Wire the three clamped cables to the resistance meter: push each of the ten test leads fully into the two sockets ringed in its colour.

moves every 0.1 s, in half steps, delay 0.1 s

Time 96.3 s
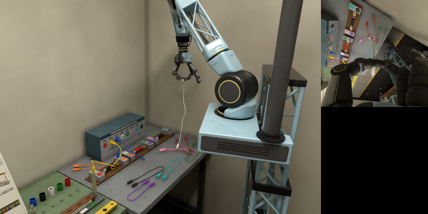C520 R539595651504599487598493479000t500488658i530595676m500507660r470596676e520476557

hold
R506476503
R510452508
R512436511
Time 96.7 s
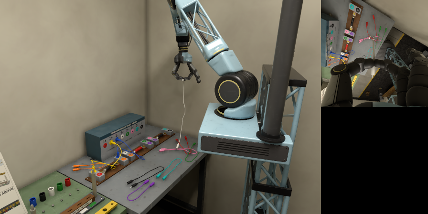C520 R539594651504599487598493479000t500488658i530595676m500507660r470596676e521475557

R514436509
R511444509
R510458508
R504476504
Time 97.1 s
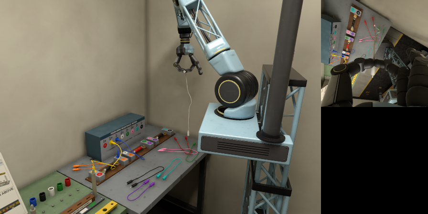C520 R542581653504599487598493479000t500488658i530595676m500507660r470596676e524472555

R501492501
hold
hold
hold
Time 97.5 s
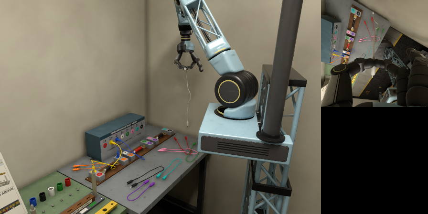C520 R543577654504599487598493479000t500488658i530595676m500507660r470596676e525471555

hold
hold
hold
hold
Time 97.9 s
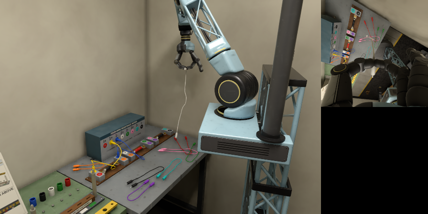C520 R543578654504599487598493479000t500488658i530595676m500507660r470596676e525471555

hold
hold
hold
hold
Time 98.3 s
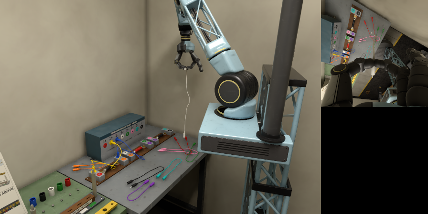C520 R543578654504599487598493479000t500488658i530595676m500507660r470596676e525471555

hold
Rt500518487m500471477
Rt500516489i500502499m500473481r500501499
Rt500516490i500504498m500475482r500503498
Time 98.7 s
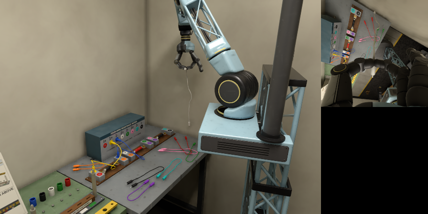C520 R543578654504599487598493479000t500488658i530595676m500507660r470596676e525471555

hold
Rt500517489i500504498m500474481r500504498
Rm500473480
hold
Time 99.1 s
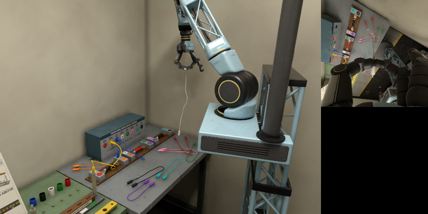C520 R543578654504599487598493479000t500487658i530598674m500507660r470598674e525471555

Rt500518488m500472479
Rt500518487i500500501m500471478r500500501
hold
Rt500519487i500498501m500470477r500498501
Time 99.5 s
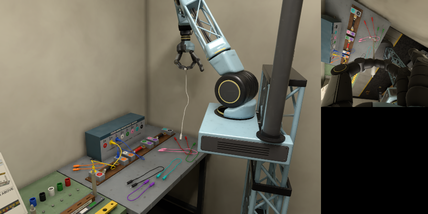C520 R543578654504599487598493479000t500488658i530601673m500507661r470600673e525471555

Rt500517489i500499500m500473480
Rt500515490i500500499m500476483r500500499
Rt500513492i500503498m500479486r500504498
Ri500505498m500480486r500506497
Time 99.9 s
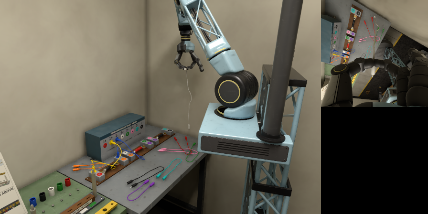C520 R543578654504599487598493479000t500487658i530599674m500507661r470598674e525471555

Rt500511493i500506497m500482488r500506497
hold
Rt500512492i500503498m500481487r500504498
Rm500480487
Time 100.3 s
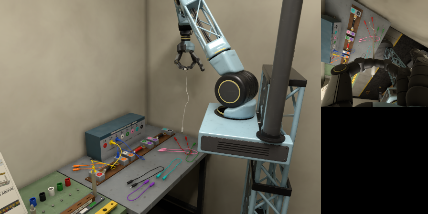C520 R543578654504599487598493479000t500487659i530605671m500507661r470605671e525471555

Rt500513492m500480486
Rm500479486
Rt500514491m500478485r500499500
Ri500499500r500498501
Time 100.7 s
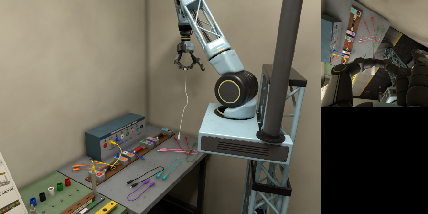C520 R543578654504599487598493479000t500487659i530606670m500507661r470608670e525471555

Ri500499501m500477484
Rt500515490i500499501m500476483r500499501
Ri500499501r500498501
Rt500514491i500498501m500478485
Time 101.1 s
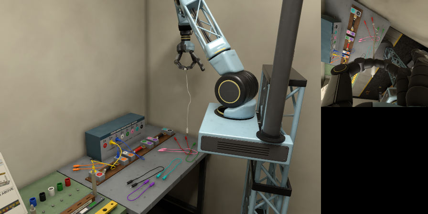C520 R543578654504599487598493479000t500487659i530606671m500507661r470606671e525471555

Rt500512492i500499500m500481487r500499500
Rt500510494i500502499m500485490r500503499
Rt500507496i500505497m500488493r500505497
Rt500505497i500506496m500492495r500506496
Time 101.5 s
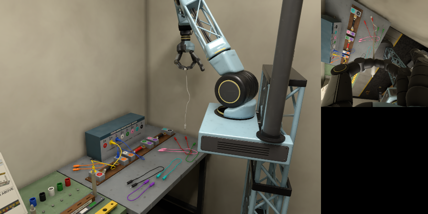C520 R543578654504599487598493479000t500487659i530605671m500507661r470605671e525471555

Ri500506496m500492496r500506496
Rt500505497i500507496m500493496r500507496
Ri500506496r500506496
Ri500504497
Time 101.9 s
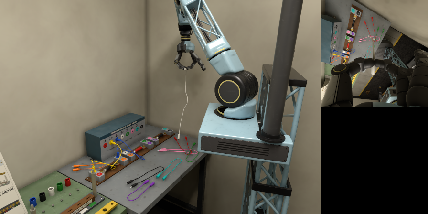C520 R543578654504599487598493479000t500487659i530613666m500507662r470613666e525471555

Ri500504496r500503497
hold
hold
hold
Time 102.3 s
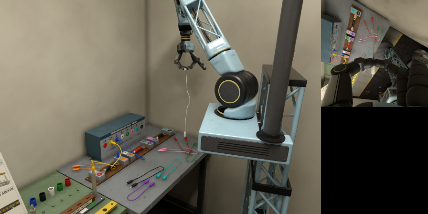C520 R543578654504599487598493479000t500487659i530613666m500507662r470617663e525471555

hold
hold
hold
hold
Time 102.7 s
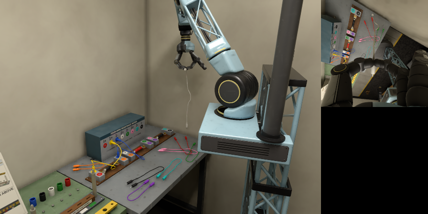C520 R543578654504599487598493479000t500487659i530614666m500507662r470618662e525471555

hold
hold
hold
hold
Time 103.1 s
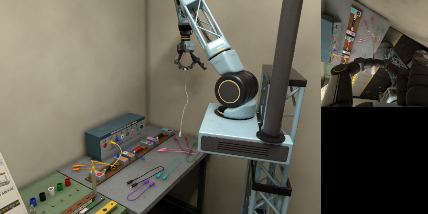C520 R543578654504599487598493479000t500487659i530614666m500507662r470618662e525471555

hold
hold
hold
hold
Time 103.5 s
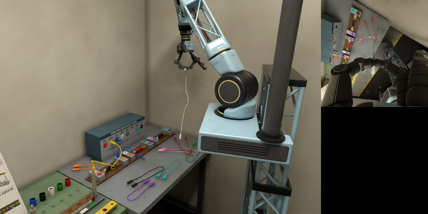C520 R543578654504599487598493479000t500487659i530614666m500507662r470618662e525471555

hold
hold
hold
hold
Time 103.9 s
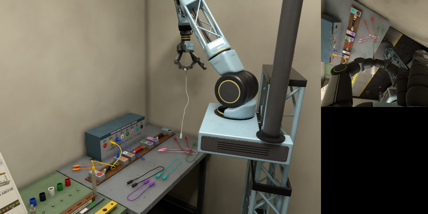C520 R543578654504599487598493479000t500487659i530614666m500507662r470618662e525471555

hold
hold
hold
hold
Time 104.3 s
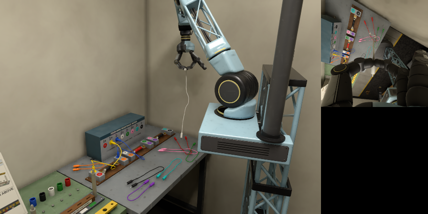C520 R543578654504599487598493479000t500487659i530614666m500507662r470618662e525471555

hold
hold
hold
hold
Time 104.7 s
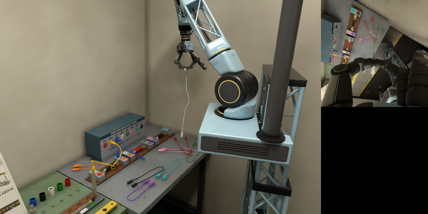C520 R543578654504599487598493479000t500487659i530614666m500507662r470618662e525471555

hold
hold
hold
hold
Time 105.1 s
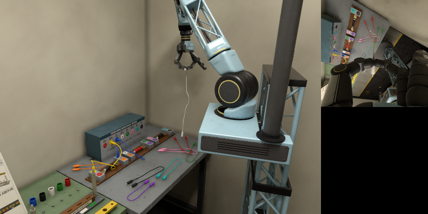C520 R543578654504599487598493479000t500487659i530614666m500507662r470618662e525471555

hold
hold
hold
hold
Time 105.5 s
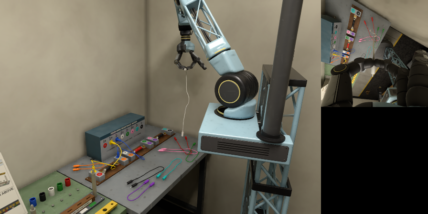C520 R543578654504599487598493479000t500487659i530614666m500507662r470618662e525471555

hold
hold
hold
hold
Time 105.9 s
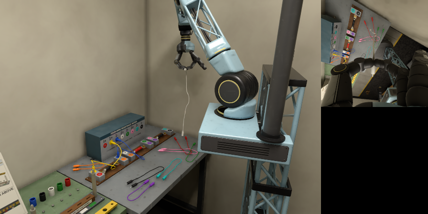C520 R543578654504599487598493479000t500487659i530614666m500507662r470618662e525471555

hold
hold
hold
hold
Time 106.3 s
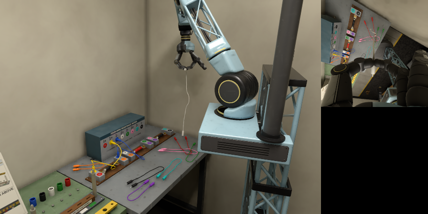C520 R543578654504599487598493479000t500487659i530614666m500507662r470618662e525471555

hold
hold
hold
hold
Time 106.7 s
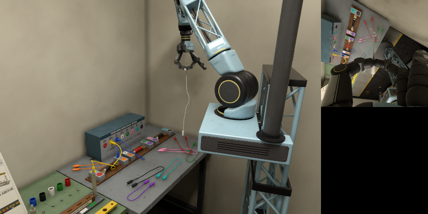C520 R543578654504599487598493479000t500487659i530614666m500507662r470618662e525471555

hold
hold
hold
hold
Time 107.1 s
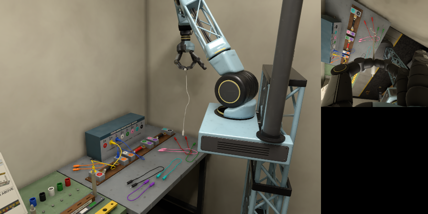C520 R543578654504599487598493479000t500487659i530614666m500507662r470618662e525471555

hold
hold
hold
hold
